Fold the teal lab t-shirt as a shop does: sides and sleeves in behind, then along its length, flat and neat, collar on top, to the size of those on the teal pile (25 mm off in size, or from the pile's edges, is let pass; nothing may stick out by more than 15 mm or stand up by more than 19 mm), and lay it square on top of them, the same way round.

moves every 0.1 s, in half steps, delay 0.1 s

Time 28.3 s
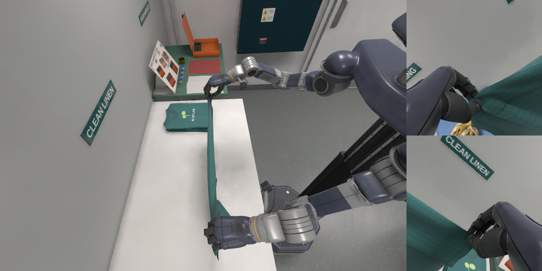C551 R502653438464593500407464501000t516545622i520559626m503558625r487552621l473553610e605654469 L500653281464593501593536499000t516455622i519440626m505441625r487447622l473444610e583676301

R470526500501500494500e475496494 L470530497500498493500
R470526500501502494500e475496494 L470526497500498493500
R469526499501500494500 L472524499501500494500
R470524500501500494500 L472524499501500494500
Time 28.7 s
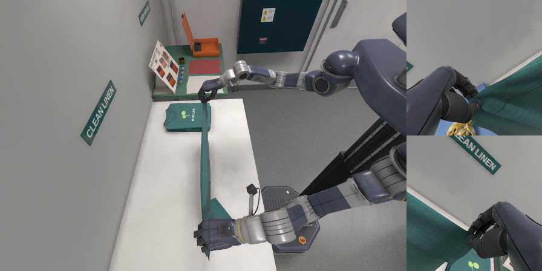C551 R495659438468595500405468501000t516545622i520559626m503558625r487552621l473553610e601653468 L494659281468595500595532499000t516455622i519440626m505441625r487447622l473444610e582675301

R473522501499500496500 L472524499499500496500
R474520499499500496500 L472522499499500496500
R474520499501500494500 L473522498499500496500
R474520499501500494500 L474520499499500496500
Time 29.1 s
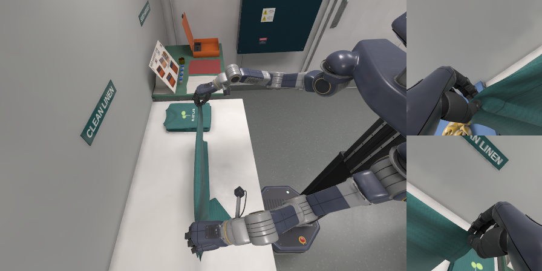C551 R489665438473596500404473501000t516545622i520559626m503558625r487552621l473553610e596652466 L487665281473596500596527499000t516455622i519440626m505441625r487447622l473444610e579674301

R474518499499500496500 L476518498501500494500
R476516498500502497500 L478518497501500494500
R479516499500502497500 L479516499
R482514499500500497500 L482514499500498497500
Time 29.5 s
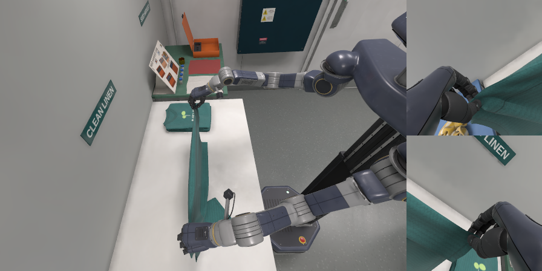C551 R482670438477597500403477501000t516545622i520559626m503558625r487552621l473553610e590651464 L481670281477597501597523499000t516455622i519440626m505441625r487447622l473444610e576671301

R483510501500500497500 L484512499499498496500
R491506502 L492506499499500498500
hold
R504498499500500500500
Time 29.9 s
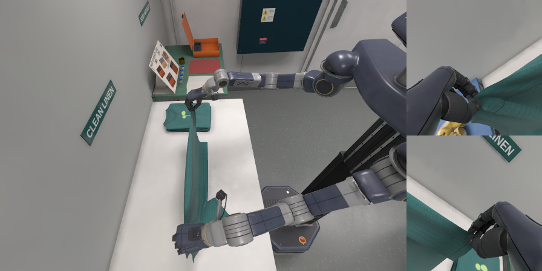C551 R478673438479598500402479501000t516545622i520559626m503558625r487552621l473553610e587650462 L477673281479598500598521499000t516455622i519440626m505441625r487447622l473444610e575670300

hold
hold
hold
hold
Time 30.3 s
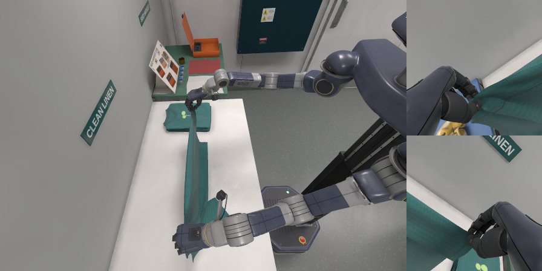C551 R479673438479598500402479501000t516545622i520559626m503558625r487552621l473553610e587650462 L477673281479598500598521499000t516455622i519440626m505441625r487447622l473444610e575670300

hold
hold
hold
hold
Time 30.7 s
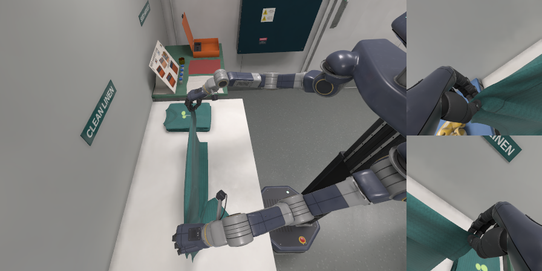C551 R479673438479598500402479501000t516545622i520559626m503558625r487552621l473553610e587650462 L477673281479598500598521499000t516455622i519440626m505441625r487447622l473444610e575670300

hold
hold
hold
hold
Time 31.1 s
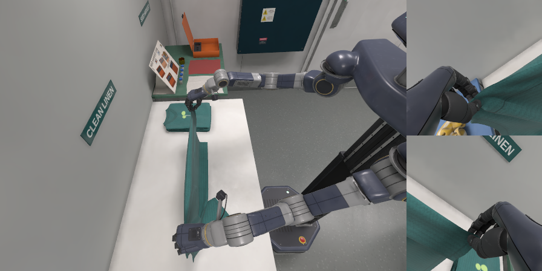C551 R479673438479598500402479501000t516545622i520559626m503558625r487552621l473553610e587650462 L477673281479598500598521499000t516455622i519440626m505441625r487447622l473444610e575670300

hold
hold
hold
hold
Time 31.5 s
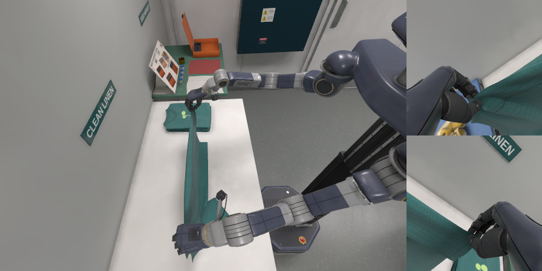C551 R479673438479598500402479501000t516545622i520559626m503558625r487552621l473553610e587650462 L477673281479598500598521499000t516455622i519440626m505441625r487447622l473444610e575670300

hold
hold
hold
hold
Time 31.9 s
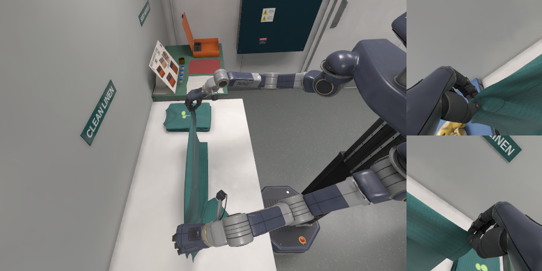C551 R479673438479598500402479501000t516545622i520559626m503558625r487552621l473553610e587650462 L477673281479598500598521499000t516455622i519440626m505441625r487447622l473444610e575670300

R494506499e492492499 L494508499
R487514500 L486516498
R482520499 L482522499
R479524499 L480524497
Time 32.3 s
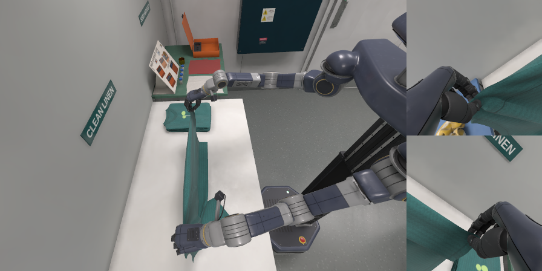C551 R477674438479598500402479501000t516545622i520559626m503558625r487552621l473553610e586649462 L476675281479598500598521499000t516455622i519440626m505441625r487447622l473444610e574669300

R479526499 L479526499
R480526500 L479526499
R479526499 L479524499
R480524500 L479524499
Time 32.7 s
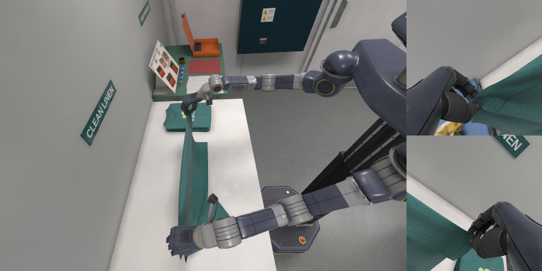C551 R471681438479598500402479501000t516545622i520559626m503558625r487552621l473553610e582650458 L470682281479598500598521499000t516455622i519440626m505441625r487447622l473444610e573668300

R483520501 L482522499
R487516500 L489518498
R502512499 L503512498
R519510498500500503500 L519508498500500503500
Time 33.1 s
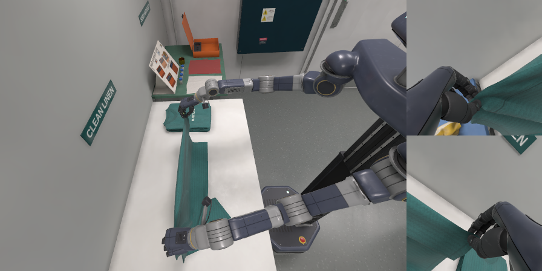C551 R467686438479598500402479501000t516545622i520559626m503558625r487552621l473553610e580650456 L466686281479598500598521499000t516455622i519440626m505441625r487447622l473444610e572667300

R527510499501500504500 L527508499501500504500
R528510501501500504500 L527510499501500504500
R527512499501500504500 L526514498
R524516499501500504500e522516506 L526518498500500503500
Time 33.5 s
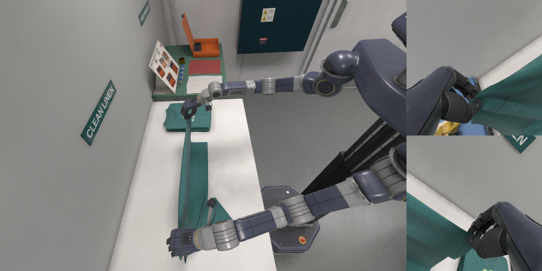C551 R471688438477597500403477501000t516545622i520559626m503558625r487552621l473553610e585654457 L470688281477597500597523499000t516455622i519440626m505441625r487447622l473444610e577671300

R526520498500500503500 L526522498499500506500
R527522499500500503500 L527522499499500506500
R530522500499500506500 L530522500501500504500
R530522500499500506500 L529522498501500504500
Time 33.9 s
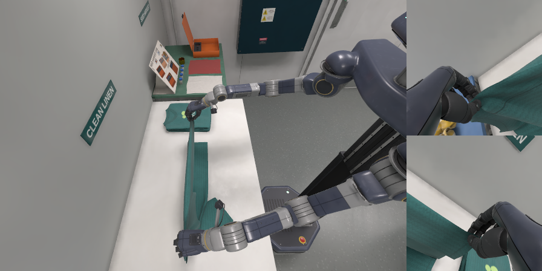C551 R477694438474596500404474501000t516545622i520559626m503558625r487552621l473553610e593661458 L476694281473596500596527499000t516455622i519440626m505441625r487447622l473444610e585678302

R532522499501500504500 L530524500501500504500
R532524499501500504500 L532524499499500506500
R530526500499500506500 L532526499499500506500
R531526501500500507500 L532526499500500507500
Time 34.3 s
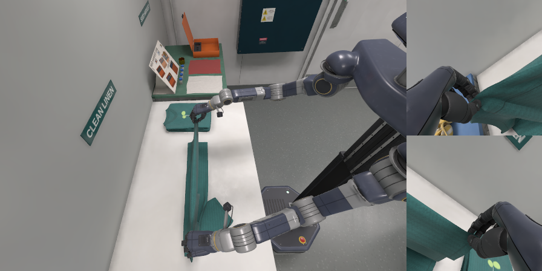C551 R483698438470595500405470501000t516545622i520559626m503558625r487552621l473553610e599666456 L481699281470595500595530499000t516455622i519440626m505441625r487447622l473444610e591682302

R533526500500500507500 L532526499502500506500
R533526497499500506500 L532528499501500504500
R533526497501500504500e536520488 L532528499499500506500
R533528497501500504500e536518488 L533528497500500507500
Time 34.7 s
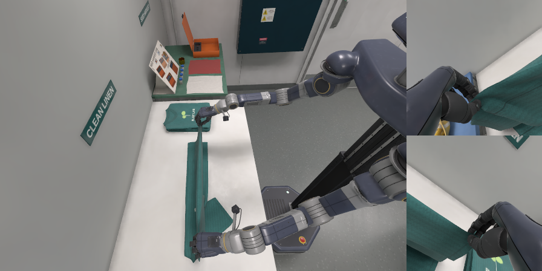C551 R489705438466594500406466501000t516545622i520559626m503558625r487552621l473553610e608672453 L488705281466594500594534499000t516455622i519440626m505441625r487447622l473444610e600686303

R533528500500500507500 L533528497500500507500
R533528500500500507500 L534530499499500506500
R533528500499500506500 L534528499499500506500
R534528499499500506500 L533528500500500507500
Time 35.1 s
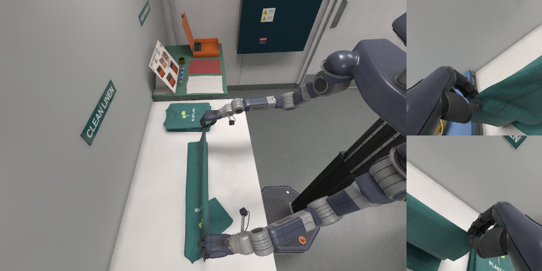C551 R496711438461592501408461501000t516545622i520559626m503558625r487552621l473553610e617677449 L494711281461592500592539499000t516455622i519440626m505441625r487447622l473444610e610688303

R534528499500500507500 L533530500502500506500
R532528499500500507500 L533530497502500506500
R532528499499500506500 L533528497500500507500
R533528497499500506500 L533530500499500506500
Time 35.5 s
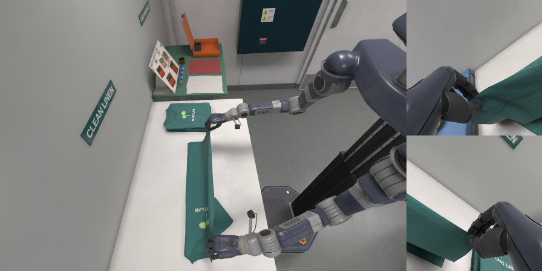C551 R503717438456590500410456501000t516545622i520559626m503558625r487552621l473553610e626681444 L501718281457590501590543499000t516455622i519440626m505441625r487447622l473444610e619690304

R534528499499500506500 L533528500499500506500
R533528500501500504500 L532528499499500506500
R532528499501500504500 L532528499500500507500
R532526499499500506500 L530526500500500507500
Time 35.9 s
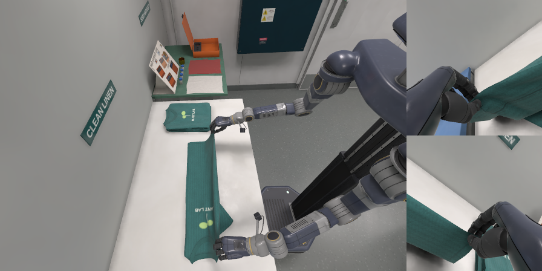C551 R510725438452588501412452501000t516545622i520559626m503558625r487552621l473553610e635682441 L509725281452588500588548499000t516455622i519440626m505441625r487447622l473444610e629690305

R530526500499500506500 L530526500499500506500
R530526500501500504500 L530526500501500504500
R529524498501500504500 L527524499501500504500
R523520497499498506500 L524520499501500504500
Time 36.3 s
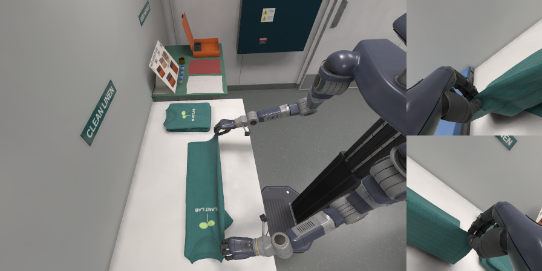C551 R516730438449586501414449501000t516546622i520559626m503558625r487552621l473553610e639681442 L514730281449586500586551499000t516455622i519440626m505441625r487447622l473444610e634689305

R523518497499498506500e508484527 L526520501499500506500
R526520498501500504500e505478536 L526520501499500506500
R528522501501502504500 L526522501501500504500
R526522501 L524522499501500504500
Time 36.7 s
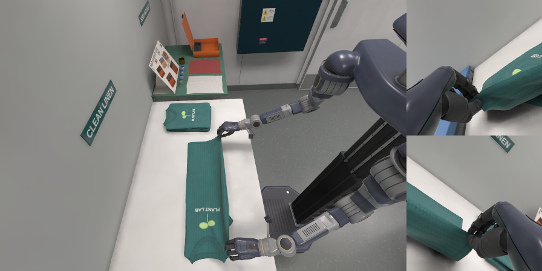C551 R521735437445584501416445500000t516546622i520559626m503558625r487552621l473553610e642676448 L520735281445584500584555499000t516455622i519440626m505441625r487447622l473444610e639689306

R523520497500500503500 L524520502501500504500
R522518499499500506500 L523520500501500504500
R522518499e491484524 L520518500499500506500
R520516497500498503500e491486522 L520516500
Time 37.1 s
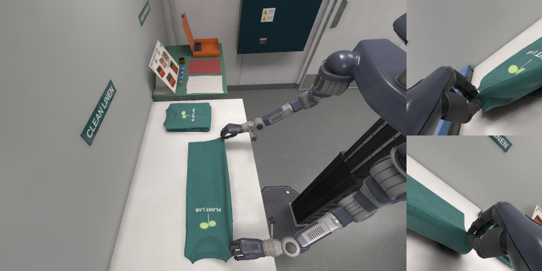C551 R525739437443582501418443501000t516546622i520559626m503558625r487552621l473553610e642675451 L524739282443582501582557500000t516455622i519440626m505441625r487447622l473444610e642688307

R514510499i500481492e495492514 L516510501500500503500
R507502500501500502500m501491496e496496505
Re498500501
hold
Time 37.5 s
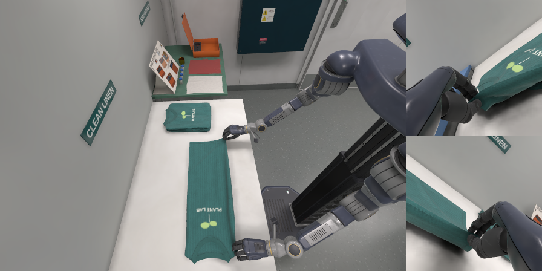C551 R528742437441581500419441500000t516546622i521559626m504558625r487552621l473553610e641672454 L527742282441581500581559500000t516455622i519440626m505441625r487447622l473444610e643688308

R502500499
hold
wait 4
L503500498
R507502500 L507502500501500502500
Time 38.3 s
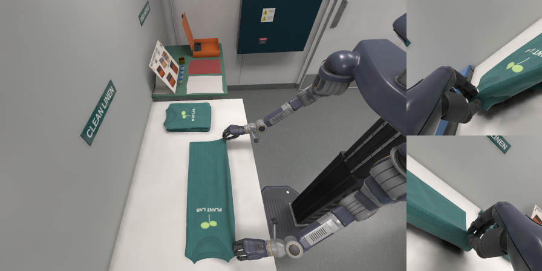C551 R528742437441581501419441500000t516546622i521559626m504558625r487552621l473553610e641672454 L527742282441581500581559499000t516455622i519440626m505441625r487447622l473444610e643688308

R513504498500500503500e496494508 L512506499
R516506498e494490512 L517508499500500503500
R517510499500500503500e493492510 L517508499
R517512499501500504500e495496506 L517512499501500504500
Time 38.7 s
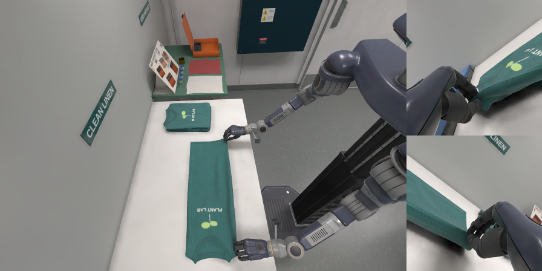C551 R530743437440580500420440500000t516546622i521559626m504558625r487552621l473553610e641671456 L529743282440580500580560500000t516455622i519440626m505441625r487447622l473444610e644688308

R517512499501500504500 L517514499
R516514498500500503500 L517516499500500503500
R516514498500500503500 L516516501501500504500
R515514496501500504500 L514514502501500504500
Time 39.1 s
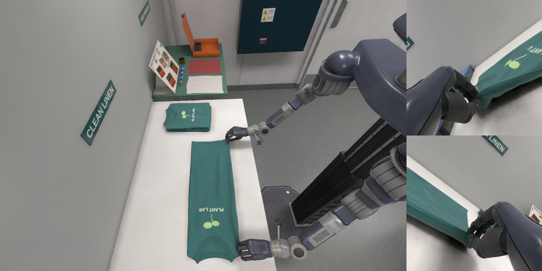C551 R533746437438579500421438500000t516546622i521559626m504558625r487552621l473553610e640671456 L532746282438579500579562500000t516455622i519440626m505441625r487447622l473444610e645687309

R513516498 L513514500500500503500
R510514497500500503500 L510514500500500503500i501518493
R508512497 L507512500500500503500
L504506499
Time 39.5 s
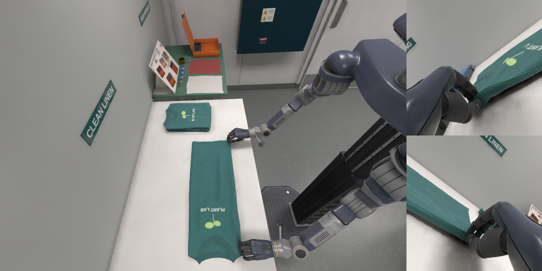C551 R536750436436577501423436500000t516546622i521559626m504558625r487552621l473553610e639672455 L534750282436577500577564499000t516455622i521440626m505441625r487447622l473444610e644687310

Lt502478489l500501500
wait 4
R503500500
hold
hold
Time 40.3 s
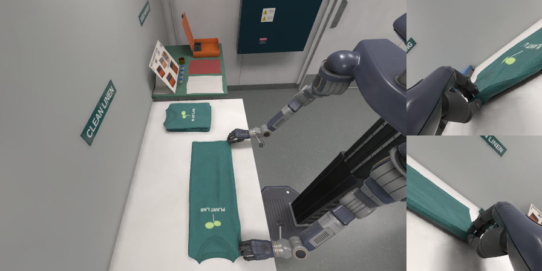C551 R536750436436577500423436500000t516546622i521559626m504558625r487552621l473553610e638672455 L535750282436577500577564499000t517455622i522440626m505441626r487447622l473445610e644687310

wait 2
Rt501516492i499484494m500493497r500501500l500502500 Lt501483492i498515494m500508496r500499500l500498500
R500496500t500503499i500492497m500497499r500505500l500505500 L503498500t499497498i499507497m499503498r500496500l500495500
Rt499490502i500499499m500502500r500508500l501506500 Lt498509502i499501499m499499499r500493500l500493500
Rt499488503i500501500r500508500l501505499 L502498499t498512503i501500500m499499500
Rt498487503i500502500m500503500l500505500 Lt499512503i500499500m500499500l500496500
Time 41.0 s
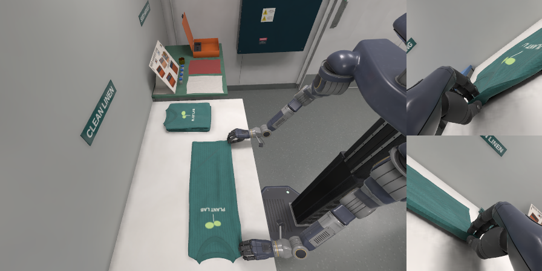C551 R536750436436577500423436500005t516539623i521558625m504559625r487559621l473559609e638672455 L535750283436577500577564499006t515462623i521441625m504440625r487441622l473439610e644687310

Rt499493501m500502500l499504500
Rt500498500m500501500 Lt500503501
Rt500498500i500501500m500501500r500501500l500502500 Lt500505500i500498500m500498500r500497500l500498500
R504498499t500496500i500503500m500503500r500503500l500503500 L504500499t500507500i500497500m500497500l500497500
R504494499i500502500m500502500r500502500 L504496499i500498500
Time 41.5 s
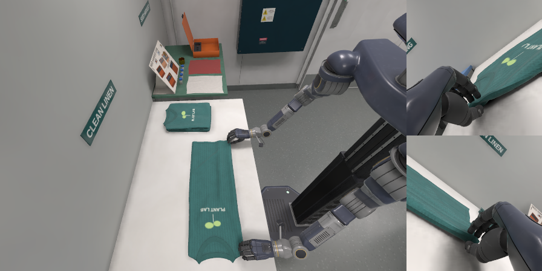C551 R536750436436577500423436500013t515533624i521561626m504561625r487561621l472563609e638672455 L535750282436577500577564499011t515466624i521439625m504440625r487439622l473437610e644687310

R504492499t500491500i500505500m500505500r500505500l500505500 L504494499t500511500i500495500m500495500r500496500l500495500
R503492498t500496500i500502500m500502500r500502500l500502500 L504494499t500509501i500497500m500497500
R503494498t500495500i500506500m500506500r500506500l500506500 L504494499t500512500i500494500m500494500r500494500l500494500
R504494499t500499500i500503500m500502500r500502500l500503500e496494508 L504496499t500510501
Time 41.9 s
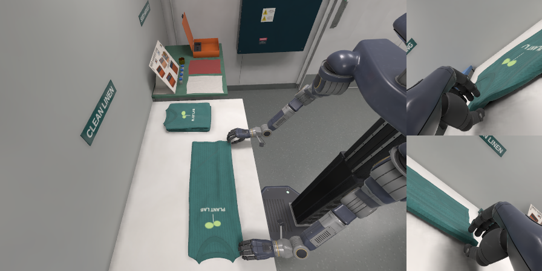C551 R537749436436577500423436500024t515527624i521565626m504565625r487566621l472567609e640672455 L535749283436577500577564499024t515473624i521435625m504435625r487435622l473432610e645687310

R504492499t500496500i500506500m500506500r500506500l500506500e496492511 L504496499t500511500i500495500m500495500r500495500l500495500
R504494499t500498500i500502500m500502500r500502500l500502500 L506496498i500496500m500496500r500496500
R512494499t500496500i500504500m500505500r500505500l500504500 L512496499t500509500i500496500r500496500l500497500
R517494499t500498500i500502500m500502500r500502500l500502500e504492509 L517498499t499509500i500496500m500496500r500496500l500497500
